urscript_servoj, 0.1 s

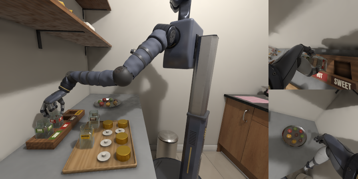R joints 104 3 -109 113 60 -82 116, 434 72 305, 0 0 -100, 100 0 0, 96, tips 15 -12 123, 21 106 124, 4 106 125, -13 107 122, -28 104 102. L joints 13 48 -1 69 13 -72 69, 472 660 112, 1 -1 -100, -21 -98 1, 46, tips 14 -15 124, 24 -76 125, 6 -77 125, -10 -43 56, -22 -42 50. Torso joints 882. Base. Camera -249 866 395, 61 -76 -22, -78 -63 2
servoj([1.8120, 0.0563, -1.9086, 1.9772, 1.0530, -1.4261, 2.0292]) # right
rq_move(0) # right
set_thumb([0.015, -0.012, 0.123]) # right
set_index([0.021, 0.106, 0.124]) # right
set_middle([0.004, 0.106, 0.125]) # right
set_ring([-0.013, 0.107, 0.122]) # right
set_little([-0.028, 0.104, 0.102]) # right
servoj([0.2220, 0.8382, -0.0139, 1.2102, 0.2299, -1.2635, 1.2070]) # left
rq_move(132) # left
set_thumb([0.014, -0.015, 0.124]) # left
set_index([0.024, -0.076, 0.125]) # left
set_middle([0.006, -0.077, 0.125]) # left
set_ring([-0.010, -0.043, 0.056]) # left
set_little([-0.022, -0.042, 0.050]) # left
set_torso([0.882])
set_base([0.000, 0.000, 0.0000])

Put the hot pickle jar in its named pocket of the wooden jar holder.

servoj([1.8119, 0.0557, -1.9084, 1.9762, 1.0533, -1.4260, 2.0286]) # right
servoj([0.2233, 0.8372, -0.0147, 1.2065, 0.2306, -1.2613, 1.2056]) # left
rq_move(122) # left
set_thumb([0.015, -0.012, 0.124]) # left
set_index([0.024, -0.079, 0.125]) # left
set_middle([0.006, -0.080, 0.125]) # left
set_little([-0.021, -0.041, 0.051]) # left
set_base([0.000, 0.000, -0.0002])
